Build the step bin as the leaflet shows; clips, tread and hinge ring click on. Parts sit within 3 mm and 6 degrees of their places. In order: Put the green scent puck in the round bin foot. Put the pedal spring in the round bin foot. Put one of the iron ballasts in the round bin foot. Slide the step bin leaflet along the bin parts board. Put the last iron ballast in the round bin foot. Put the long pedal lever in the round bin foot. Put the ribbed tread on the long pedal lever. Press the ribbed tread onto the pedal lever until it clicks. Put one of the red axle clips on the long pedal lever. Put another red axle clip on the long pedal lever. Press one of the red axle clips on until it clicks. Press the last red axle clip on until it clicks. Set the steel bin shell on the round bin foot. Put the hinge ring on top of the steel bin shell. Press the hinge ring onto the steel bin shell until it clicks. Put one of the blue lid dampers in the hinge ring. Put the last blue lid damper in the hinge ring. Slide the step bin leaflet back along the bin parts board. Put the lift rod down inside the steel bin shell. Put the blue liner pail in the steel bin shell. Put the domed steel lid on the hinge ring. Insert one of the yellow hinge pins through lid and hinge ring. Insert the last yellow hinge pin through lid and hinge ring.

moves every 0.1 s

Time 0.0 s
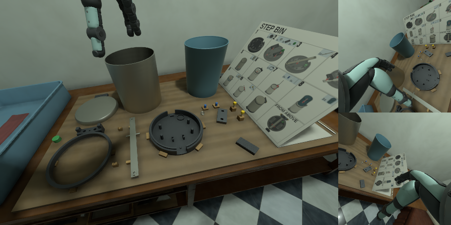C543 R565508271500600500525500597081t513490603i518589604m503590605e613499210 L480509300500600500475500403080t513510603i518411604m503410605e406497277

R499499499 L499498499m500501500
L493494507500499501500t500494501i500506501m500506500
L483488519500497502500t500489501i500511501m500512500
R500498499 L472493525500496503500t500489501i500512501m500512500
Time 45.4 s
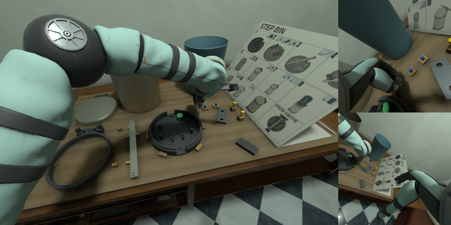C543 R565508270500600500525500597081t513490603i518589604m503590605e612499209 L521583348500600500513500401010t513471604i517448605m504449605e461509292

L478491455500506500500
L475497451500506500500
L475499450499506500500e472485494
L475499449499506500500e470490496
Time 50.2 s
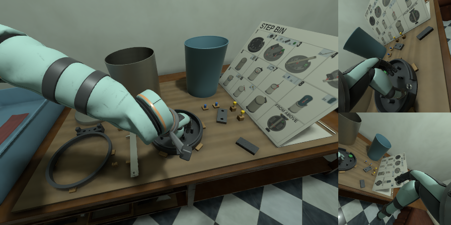C543 R565508271500600500525500597081t513490603i518589604m503590605e613499210 L501580307498600506442504418048t512491604i518430606m504431605e423500288

L505496504502518501500
L507497506502518500500e494508503
L510498508501518500500
L513498510501518501500
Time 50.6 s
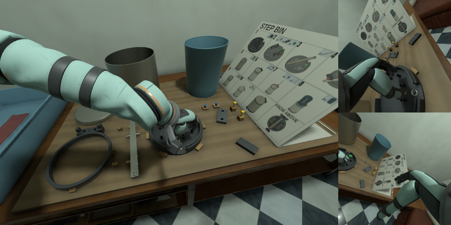C543 R565508271500600500525500597081t513490603i518589604m503590605e613499210 L505579310499600508424504435048t512491604i518430606m504431605e420503289

L515498513502518501500
L517499515502518501500
L519498516502518501500
L521498517502518501500
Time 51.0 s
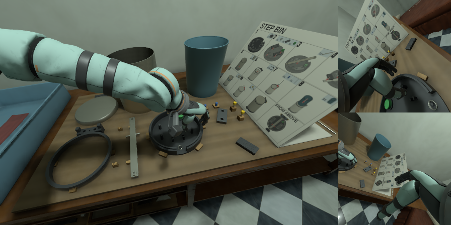C543 R565508271500600500525500597081t513490603i518589604m503590605e613499209 L514579318499599511408504462048t512491604i518430606m504431605e424506292

L523498518502518500500
L523499519502518500500
L523499520503519501500
L524498522503519501500
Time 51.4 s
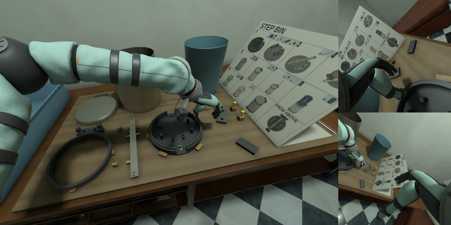C543 R565508271500600500525500597081t513490603i518589604m503590605e612499209 L525579327501599514401503489048t512491604i518430606m504431605e432515298

L526498522502518501500
L527498523502518501500
L528498524503518500500
L528499524503517500500
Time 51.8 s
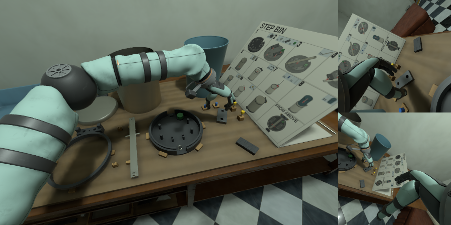C543 R565508270500600500525500597081t513490603i518589604m503590605e612499209 L538578338504599515401501517048t512491604i518430606m504431605e446529303

L526500523503516500500
L519504516502513500500
L510508508502509501500e535520491
L503505503
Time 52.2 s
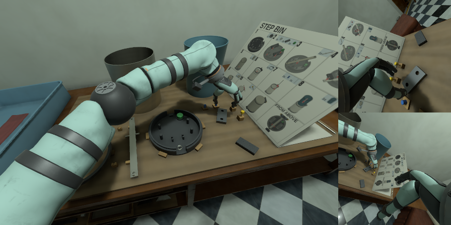C543 R565508270500600500525500597081t513490603i518589604m503590605e612499209 L545581344506599515406500534048t512491604i518430606m504431605e465539300

hold
hold
hold
hold
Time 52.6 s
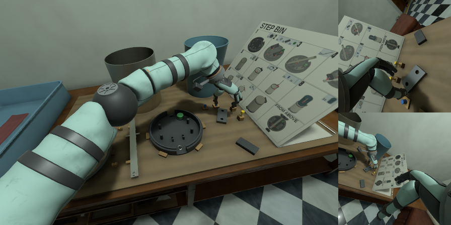C543 R565508270500600500525500597081t513490603i518589604m503590605e612499209 L545581345506598516406500534048t512491604i518430606m504431605e466540300

hold
L498498498
hold
L497498498
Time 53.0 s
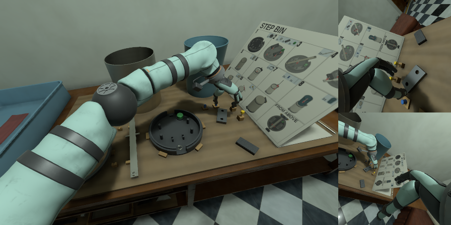C543 R565508270500600500525500597081t513490603i518589604m503590605e612499209 L545581344506598517406500534048t512491604i518430606m504431605e466540300

hold
L498498498
hold
L498502495
L496510490500500499500
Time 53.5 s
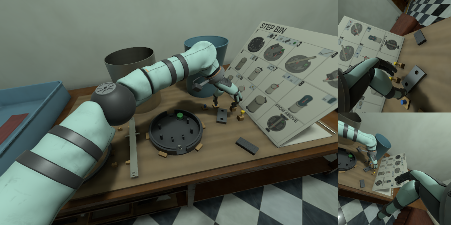C543 R565508270500600500525500597081t513490603i518589604m503590605e612499209 L545582344506598517406500534048t512491604i518430606m504431605e465540301

L495515488
L495516490
L497515494
L498515497
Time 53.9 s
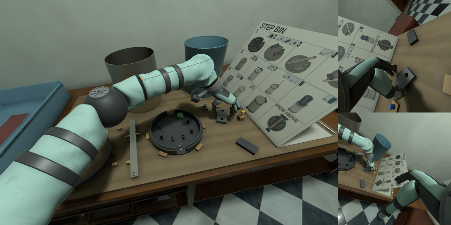C543 R565508270500600500525500597081t513490603i518589604m503590605e612499209 L544589340506598517406500533048t512491604i518430606m504431605e459544303

L499510498
L499504499
hold
hold
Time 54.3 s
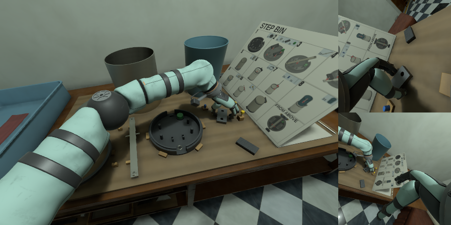C543 R565508270500600500525500597081t513490603i518589604m503590605e612499209 L544593340506598516406501534048t512491604i518430606m504431605e459546303

hold
Lt500494500i500505500m500505500
hold
Lt500494500m500505500
Lt500496500i500505500m500505500
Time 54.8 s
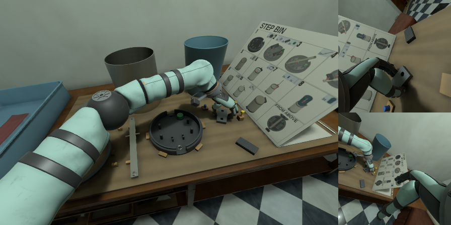C543 R565508270500600500525500597081t513490603i518589604m503590605e612499209 L544593340506598516406501534038t513486604i518433606m504436605e459546303

Lt500496500i500505500m500505500
Lt500500501i500505500m500505500
Lt500502500i500506500m499500500
Li500506500
Li500507500m500499500
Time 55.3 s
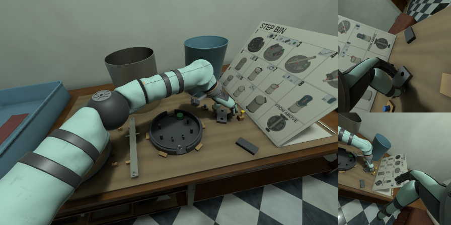C543 R565508270500600500525500597081t513490603i518589604m503590605e612499209 L544593340507598516406501534035t512486604i518438606m503438605e459546303

Li500508499
L498499499i500506499
Lt501487498i499510497m500505499
Lt502474494i499517495m500509498
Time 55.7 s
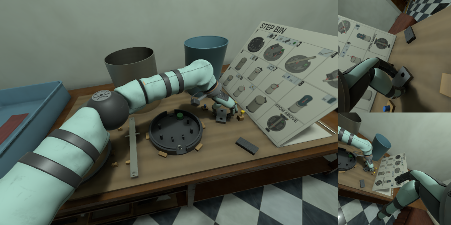C543 R565508270500600500525500597081t513490603i518589604m503590605e612499209 L544593340506598516406501534034t512486604i518441606m503438605e459545303

Lt504465488i499522491m500512496
Lt503470491i499521493m500508497
Lt502476494i499518495m500507498
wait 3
L499488499
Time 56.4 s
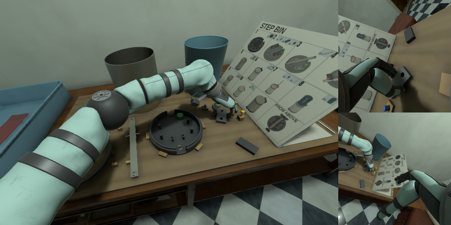C543 R565508270500600500525500597081t513490603i518589604m503590605e612499209 L544593340506598516406500534030t512484604i517442606m503441605e459545303

L497477498
L490472496500497500500t503474493i500519494
L481471492500493500500
L466477488500491500500t503471491i500521493m501509497e457479504
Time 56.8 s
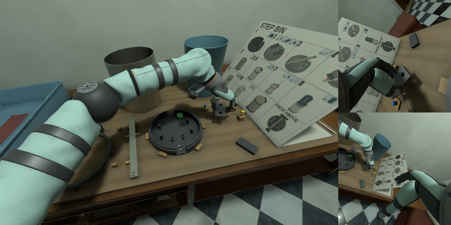C543 R565508270500600500525500597081t513490603i518589604m503590605e612499209 L539582339505598517404500529030t512484604i517442606m503441605e452539303

L453487485500490500500t503468489i499523492e445481501
L448492483499490500500t503466488i499524491m501510496e442483496
L447493482499490500500e444485491
L447493483499489500500e447488487
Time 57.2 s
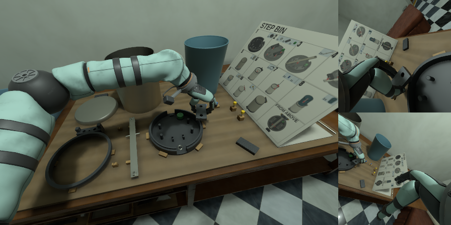C543 R565508270500600500525500597081t513490603i518589604m503590605e613499209 L518578332503598518401501513030t512484604i516442606m504441605e427530302

L447492483499489500500e450486482
L448493482499490501500
L448494483499489501500
L451500485499489501500
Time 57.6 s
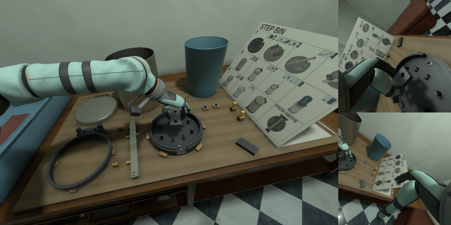C543 R565508271500600500525500597081t513490603i518589604m503590605e613499209 L495576325500598518400501496030t512484604i517442606m504441605e404525292

L459507487500490501500
L475514491500492500500
L491518496499494500500
L499512499
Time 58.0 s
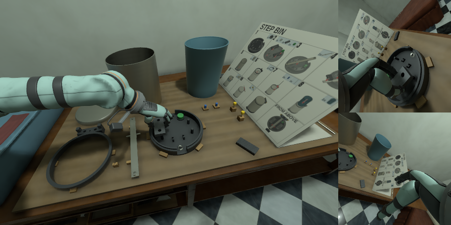C543 R565508271500600500525500597081t513490603i518589604m503590605e613499210 L484583322498598518401501484030t512484604i517442606m504441605e395526286

L500502499500499501500
hold
hold
hold
